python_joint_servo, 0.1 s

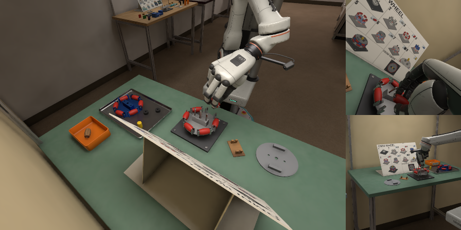R joints -30 -6 112 -75 72 52, 572 101 131, 13 -28 -95, 90 -38 23, 18, tips 21 47 176, 34 86 178, 9 87 177, -14 60 79, -31 59 72. Torso joints 299. Camera 1068 231 555, -59 -40 -71, -52 85 -5
arm.servo_j([-0.529, -0.111, 1.952, -1.300, 1.260, 0.913])
arm.gripper.move(0.018)
arm.move_thumb(0.021, 0.047, 0.176)
arm.move_index(0.034, 0.086, 0.178)
arm.move_middle(0.009, 0.087, 0.177)
arm.move_ring(-0.014, 0.060, 0.079)
arm.move_little(-0.031, 0.059, 0.072)
torso.move(0.299)

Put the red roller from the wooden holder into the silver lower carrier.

arm.servo_j([-0.518, -0.147, 2.061, -1.335, 1.173, 0.973])
arm.gripper.move(0.003)
arm.move_thumb(0.023, 0.064, 0.171)
arm.move_index(0.033, 0.077, 0.175)
arm.move_middle(0.009, 0.079, 0.174)
arm.move_little(-0.030, 0.059, 0.073)
